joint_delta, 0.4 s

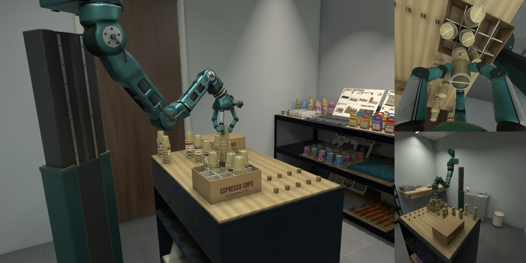R joints -67 30 99 -17 -92 -159, 301 436 265, 0 -1 -100, -77 -64 1, 37, tips 0 -26 152, 23 14 152, -24 14 152. Torso joints 826. Base. Camera 725 -701 534, -43 88 -22, 90 43 -5

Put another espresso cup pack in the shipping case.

R499492498499511504485t500511495i483491492m515491493 B500500500
